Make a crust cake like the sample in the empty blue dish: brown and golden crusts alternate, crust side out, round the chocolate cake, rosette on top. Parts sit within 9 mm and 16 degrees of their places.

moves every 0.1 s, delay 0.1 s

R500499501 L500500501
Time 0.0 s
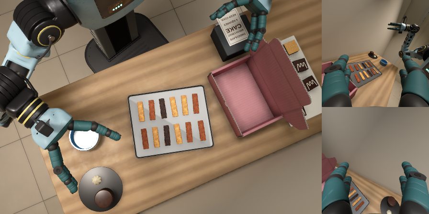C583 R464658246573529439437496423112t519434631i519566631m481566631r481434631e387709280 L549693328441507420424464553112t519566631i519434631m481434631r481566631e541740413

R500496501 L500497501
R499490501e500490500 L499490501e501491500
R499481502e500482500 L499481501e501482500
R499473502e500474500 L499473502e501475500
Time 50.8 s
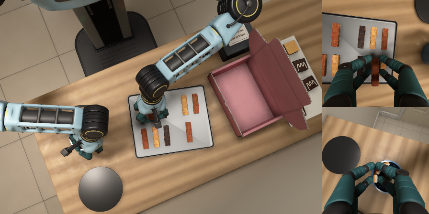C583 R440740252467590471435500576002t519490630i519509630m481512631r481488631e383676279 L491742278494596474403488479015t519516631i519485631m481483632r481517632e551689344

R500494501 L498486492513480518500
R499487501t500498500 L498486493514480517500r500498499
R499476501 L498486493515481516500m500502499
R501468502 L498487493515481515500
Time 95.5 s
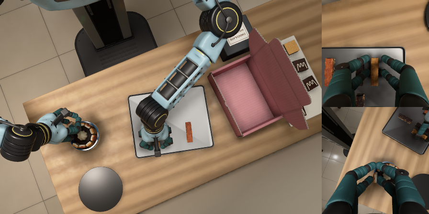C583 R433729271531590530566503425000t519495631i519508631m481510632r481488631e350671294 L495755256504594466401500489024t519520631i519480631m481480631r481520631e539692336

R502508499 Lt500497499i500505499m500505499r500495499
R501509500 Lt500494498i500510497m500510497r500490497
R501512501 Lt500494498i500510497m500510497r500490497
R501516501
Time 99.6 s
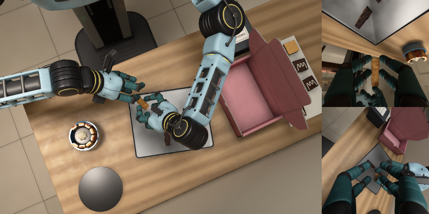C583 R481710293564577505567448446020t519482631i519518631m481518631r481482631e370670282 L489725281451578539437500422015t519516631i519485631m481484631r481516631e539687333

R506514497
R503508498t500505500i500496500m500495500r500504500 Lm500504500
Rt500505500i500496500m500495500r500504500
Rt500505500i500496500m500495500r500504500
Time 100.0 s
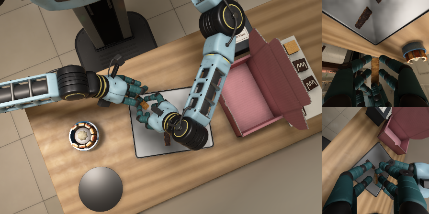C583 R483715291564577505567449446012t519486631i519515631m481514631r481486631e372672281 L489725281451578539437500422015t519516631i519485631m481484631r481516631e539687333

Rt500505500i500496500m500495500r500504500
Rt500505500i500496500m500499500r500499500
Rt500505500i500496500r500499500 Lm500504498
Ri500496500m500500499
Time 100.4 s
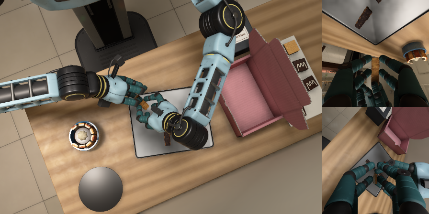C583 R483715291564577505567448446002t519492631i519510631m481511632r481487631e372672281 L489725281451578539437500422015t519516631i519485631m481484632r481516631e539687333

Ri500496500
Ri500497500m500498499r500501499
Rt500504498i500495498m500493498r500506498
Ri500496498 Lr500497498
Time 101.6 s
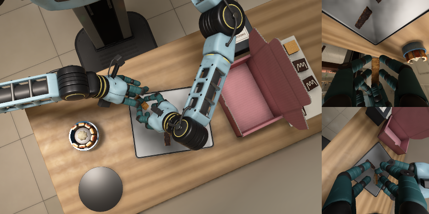C583 R483715291564577505567448446020t519481631i519518631m481519631r481481631e372672281 L489725281451578539437500422015t519516631i519485631m481484631r481516631e539687333

R499498502
R498495503
R496490505
R494486506
R494487506
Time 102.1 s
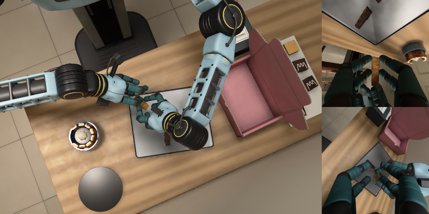C583 R482713292564577505567448446021t519481631i519519631m481519631r481481631e371672281 L489725281451578539437500422015t519516631i519485631m481484631r481516631e539687333

R495490505 Lr500496500
hold
R499497502
hold
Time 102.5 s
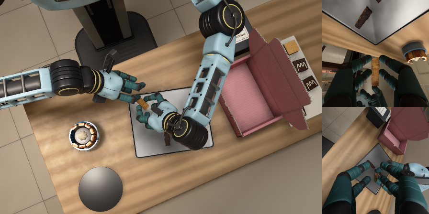C583 R481710293564577505567448446021t519481631i519519631m481519631r481481631e370670282 L489725281451578539437500422015t519516631i519485631m481484631r481516632e539687333

hold
Lr500495498
R500500501
R501503500 Lm500505498
R503506498
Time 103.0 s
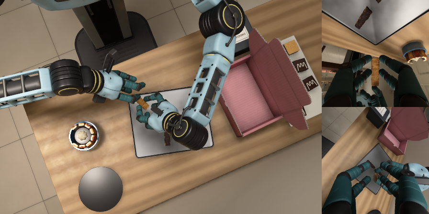C583 R481710293564577505567448446021t519481631i519519631m481519631r481481631e370670282 L489725281451578539437500422015t519516631i519485631m481484631r481516632e539687333

R505511496 Lm500505498
R507514495t500505500i500494500m500494500r500505500
R506512496
R503508498t500505500r500505500
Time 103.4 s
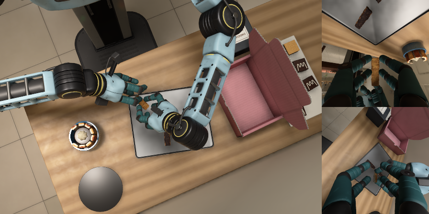C583 R482713292564577505567448446020t519482631i519518631m481518631r481482631e371671281 L489725281451578539437500422015t519516631i519485631m481484631r481516631e539687333

R501503500t500505500i500494500m500494500r500505500
Rt500505500i500494500m500494500r500505500
Rt500505500m500494500r500505500
Rt500505500i500494500m500499500r500500499 Lr500496498
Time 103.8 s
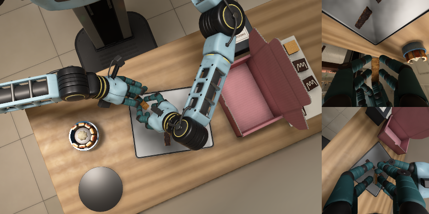C583 R483715291564577505567448446006t519489631i519511631m481511632r481487631e372672281 L489725281451578539437500422015t519516631i519485631m481484631r481516631e539687333

Rt500505500i500495500m500500499r500500499
Rt500501499i500497499m500495498r500505498 Lm500504499
Rt500503498i500494496m500489496r500510497
Rt500501498i500496497m500492497r500508498 Lr500495498
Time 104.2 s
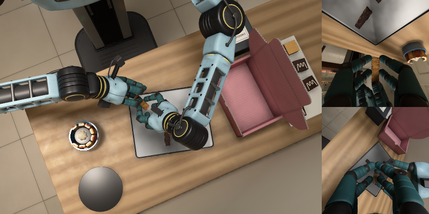C583 R483715291564577505567448446000t519493631i519507632m481511632r481487631e372672281 L489725281451578539437500422015t519516631i519485631m481484631r481516631e539687333

Rt500502499
Lt500506500i500493500m500498499r500502499
R500498501 L500499501t500507500i500492500m500495499r500504499
R499497502 L501498501m500494499r500505499
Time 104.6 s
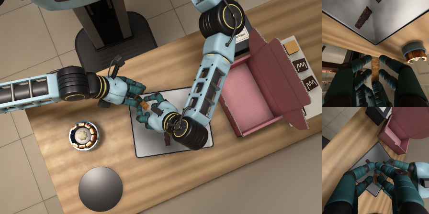C583 R483715291564577505567448446000t519493630i519506630m481510632r481488631e372672281 L489725281451578539437500422017t519517631i519484631m481484631r481516631e539687333

R498493503 L504497499t500503500m500495500r500505500
R495489505 L508497496m500496501r500504501
R492485505501502501500 L512499492499500500500m500498501
R489485504503505502500 L515501490497501500500
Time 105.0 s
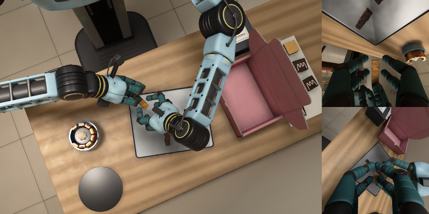C583 R482713292564577505567448446000t519493630i519506630m481510632r481488631e371672281 L490724281451578539437500422029t519523631i519477631m481478630r481521630e538686333

R483489497508515506500 L517504490492504498500
R477496491513526510500 L517505491487507497500i500501500m500501500
R472501485517536512500e489491504 L517507492483509495500t500496499i500507498m500506498r500494499
R469503483518542513500e489490503 L517508492481510494500t500499500i500501500m500501500r500499500
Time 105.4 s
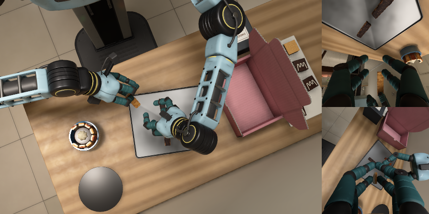C583 R477710291560580502560457432000t519493630i519506630m481510632r481488632e368669282 L496726276454581535434495425030t519523631i519477631m481477631r481523631e538684332

R468503482517545512500e490490504 L517508492481511493500t500496500i500506499m500506499r500495499e509503505
R467504482515547511500 L517508492481512493500t500501501i500498501m500498501r500502501e513500510
R468503481513547510500 L517507492481512492500
R467504481512548509500 L517509493481512492500t500502500
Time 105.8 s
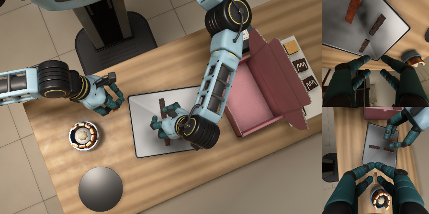C583 R465711284546588492520481404000t519493630i519506630m481510632r481488632e364666284 L502729273463591521424484437023t519520631i519481631m481481630r481519630e543684335

R467504481510549507500 L518509492482512491500i500498500
R467504481507550506500 L518508492482512491500
R468504481505550505500 L517508492483513490500
R468504481503550503500 L517508492483513490500
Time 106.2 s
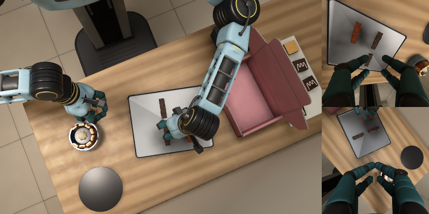C583 R453713277530594482464494407000t519493630i519506630m481510632r481488632e360665286 L508732269475597504414480453027t519522631i519478631m481478631r481522631e548683339

R468504481501550502500 L518509492484513489500
R467505481499550500500 L518509492484512488500
R467505481497550499500e494499503 L517509492484512488500
R467505481495550498500 L517508492485513487500
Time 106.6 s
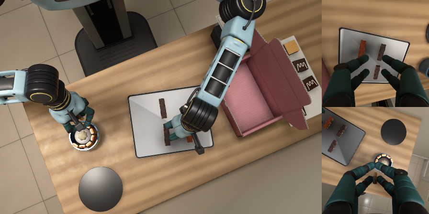C583 R442714270514595471417495444000t519493630i519506630m481510632r481488632e358665287 L515735265487598488406484471028t519522631i519478631m481478631r481522631e552684343

R468505481492549497500 L517508492486513487500
R470504482491546496500 L516508493487512487500
R476505486492536496500 L512508495490508490500
R484505491494525497500 L508507497493505494500
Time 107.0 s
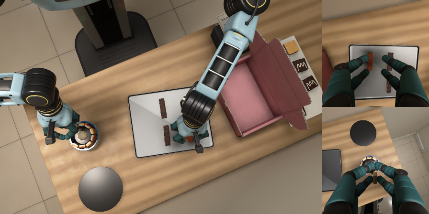C583 R430716263497592461400497500000t519493630i519506630m481510632r481488632e355665289 L521738261498596472401495488028t519522631i519478631m481478631r481522631e555684346

R491507496496513498500 L503508499
R496508499 L502509500499501499500
R499507501 L500507501
R500505501
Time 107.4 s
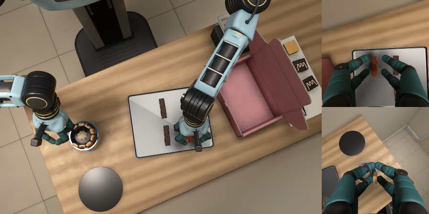C583 R425718260491590457403500522000t519493630i519506630m481510632r481488632e354667290 L523741260502594466400499493028t519522631i519478631m481478631r481522631e555685348

hold
L500500501
hold
hold
hold
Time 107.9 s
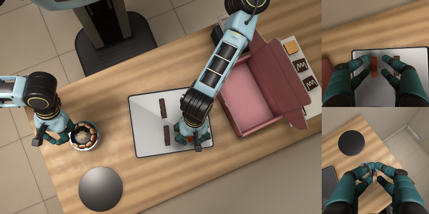C583 R425720260491590457403500522000t519493630i519506630m481510632r481488632e354667290 L523743260502594466400500493028t519522631i519478631m481478631r481522631e555686348

L500502501
R500501502500501501500 L501506502
R501507502 L501513502
R501514502 L502520502
R501520501 L501525501
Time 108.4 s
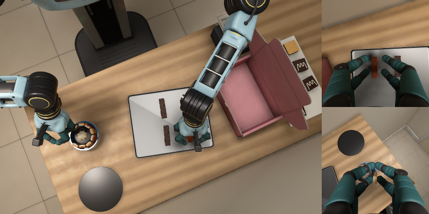C583 R425720261490590457403500523000t519493630i519506630m481510632r481488632e355668289 L523745260502594466400500493028t519522631i519478631m481478631r481522631e555686348

R501523501 L500526501
R502518501 L500520501499500499500
R502513501 L500513502
R503508501 L500506502
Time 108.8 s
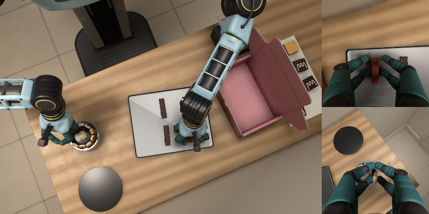C583 R426728260489590458403499523000t519493630i519506630m481510632r481488632e356670289 L523753260502594466400500493028t519522631i519478631m481478631r481522631e554690348

R504507500 Lt500495500i500505500m500505500r500494500
R503507500
R501509501 Lt500495500i500505500m500505500
R500513501 Li500503499m500504499r500496499
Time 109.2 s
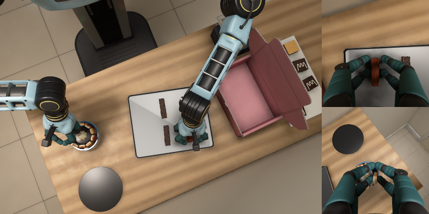C583 R427731260489590457403499523000t519493630i519506630m481510632r481488632e357672288 L523755260503594466400500493021t519519631i519481631m481481631r481519631e553690348

R500516501 Lt500495498i500508497m500508497r500491497
R500518501e503504499 Lt500494498i500510497m500510497r500489496
R500518501e503504499 Lt500500501i500500501m500501500r500499500
R499513502e502501499 L500497501r500501501
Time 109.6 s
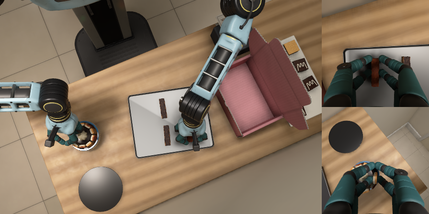C583 R427736260489590458403499523000t519493630i519506630m481510632r481488632e358673288 L523755260503594466400500493009t519513630i519488629m481484631r481515631e553690348

R500508502e501501499 L500493501t500503501r500501500
Re501500499 L500482501m500501500
R500500501 L499471501501499501500
Rt500499500i500500499m500496498r500504498 L494469503503497504500m500502500
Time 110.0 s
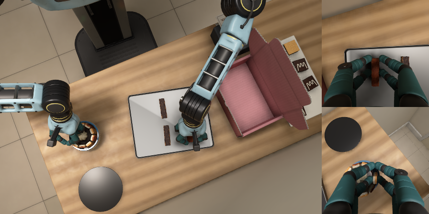C583 R427740260489590457403499523000t519493630i519506630m481510632r481488632e358674288 L523753260503594466400500493014t519515631i519485631m481483631r481517631e554689348

Rt500494500i500506500m500502499r500499499 L489474506506494507500r500499500
Rt500491501i500510501m500506500r500496500 L484481509510491510500r500498500
Rm500506500r500496500 L481484511513489512500
R500494501m500505500r500496500 L480486513514488513500
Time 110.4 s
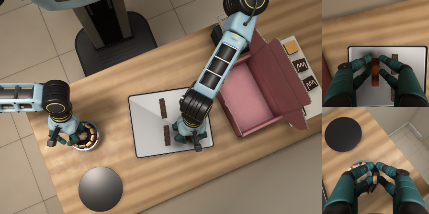C583 R427740260489590457403499523006t519488631i519510630m481512631r481487631e358674288 L520743262498596471401494486015t519515631i519485631m481484631r481517631e554686347

R500488501t500498500i500503500r500498500 L479486513515488513500
R500476501m500501500 L479487513515487513500r500498499
R500468502 L479487513516487512500m500502499
R503470503501496501500 L479487513516487511500r500497499
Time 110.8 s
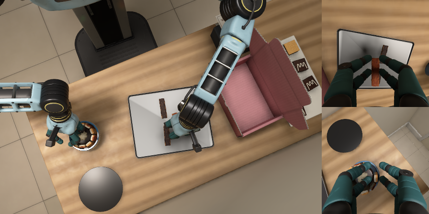C583 R427736260489590457403500523016t519484631i519516631m481517631r481483631e358673288 L513739266486598488406483470015t519515631i519485631m481484631r481517632e552686344

R507478506503489502500 L479487513517488511500
R515486510505477503500 L479487513517488510500
R523488515507465504500t500499500i500502500m500501500r500499500 L479488513518488510500m500503499
R528488519508457505500 L479488512518488509500
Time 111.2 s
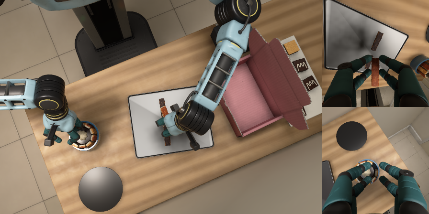C583 R429728262493591459401497511017t519483631i519516631m481517631r481483631e357669288 L505734271474597505415480452015t519515631i519485631m481484631r481516631e548685340

R530488520507453504500t500499500 L479488513518488508500
R531488521506452503500r500499500 L479487513519488507500r500497499
R531488521504451502500 L479487513519488507500
R531488521502451500500 L479487513519489507500
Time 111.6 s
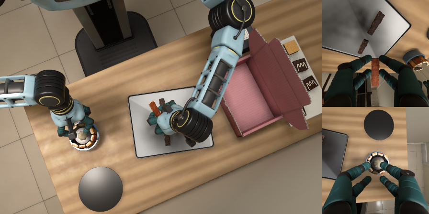C583 R440724268508594468409493458019t519482631i519518631m481518631r481482631e359668287 L498730276463591521425484436015t519515631i519485631m481484631r481516631e544685336

R531488521500451499500e506493496 L480488513519490506500
R531488521497451497500 L483490511517492505500
R531488521495452496500 L487493509513494504500
R531489520494452495500 L492496506507496502500
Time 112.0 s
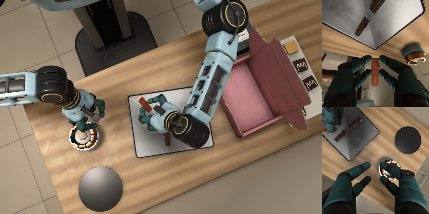C583 R451720275524594478449493415020t519482631i519518631m481518631r481482631e361666285 L491726280454581536434496425015t519515631i519485631m481484631r481516631e540686334

R531489520492452494500 L497498504503498501500
R531489521490453492500 L499499502m500504499
R531488521488453491500
R531488521486454490500
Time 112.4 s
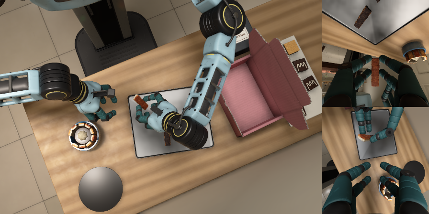C583 R462716282540591488503486401020t519482631i519518631m481518631r481482631e364666284 L489725281451578539437500422015t519515631i519485631m481484631r481516631e539687333

R531489520484455488500e509500496 Lr500496499
R530490520483457487500e510503497
R529490519482460487500e510503496 Le498499499
R523492516485469489500
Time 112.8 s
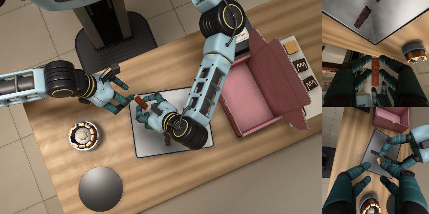C583 R474712289555584498550465421020t519482631i519518631m481518631r481482631e367666282 L489725281451578539437500422015t519515631i519485631m481484631r481516631e539686333

R515495512490479492500
R508496506495489495500
hold
hold
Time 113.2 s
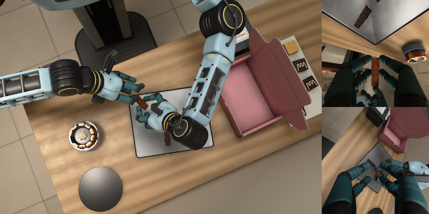C583 R480710293563578504566449445020t519482631i519518631m481518631r481482631e370667281 L489725281451578539437500422015t519515631i519485631m481484631r481516631e539687333

hold
hold
hold
R500503501
R501507500
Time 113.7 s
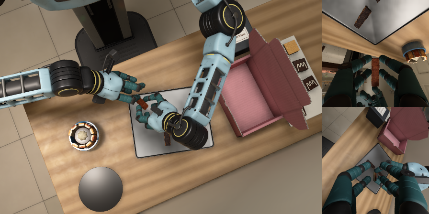C583 R481709293563577505567449446020t519482631i519518631m481518631r481482631e370667281 L489725281451578539437500422015t519515631i519485631m481484631r481516631e539687333

R504512498
R506515496t500505500i500495500m500494500r500506500
R506512497 Lm500504499
Rt500505500i500495500m500494500
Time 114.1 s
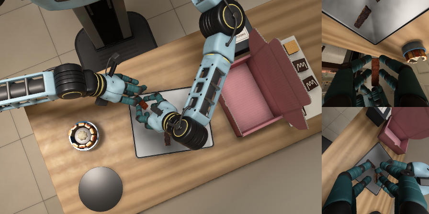C583 R482714292563577505567449446016t519484631i519517631m481516631r481484631e371669281 L489725281451578539437500422015t519515631i519485631m481484631r481516631e539687333

R501502500t500505500i500495500m500494500r500506500
Rt500505500i500495500m500494500r500506500
Rt500505500i500495500m500499500r500501500
Rt500505500i500495500r500500499
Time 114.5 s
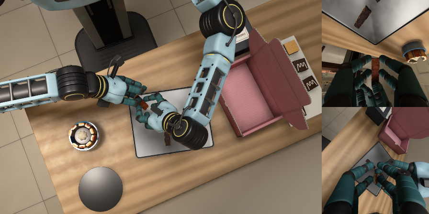C583 R483715291563577505567449446004t519490631i519511631m481511632r481488632e372670281 L489725281451578539437500422015t519515631i519485631m481484631r481516631e539687333

Rt500505500i500495500
Rt500501500i500499500m500496499r500504499
Rt500503498i500495497m500491496r500509497
Rt500502498i500496497m500492497
